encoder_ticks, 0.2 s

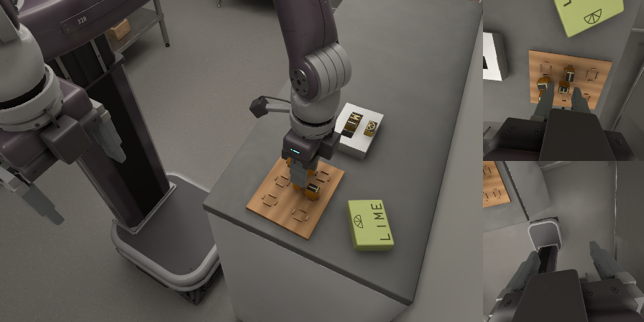R joints 20 16 20 129 0 15 -20, 314 -282 237, 0 0 -100, 0 -100 0, 94. L joints -24 68 16 64 0 31 21, 501 -12 60, 1 0 -100, -5 -100 0, 34. Torso joints 910. Camera 620 -372 577, -36 49 -79, 85 53 -5
2276,2234,2270,3520,2047,2216,1821,94,1770,2820,2229,2781,2051,2405,2291,34,910

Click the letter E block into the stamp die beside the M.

2275,2234,2270,3520,2047,2216,1822,94,1769,2856,2225,2753,2051,2400,2300,34,910
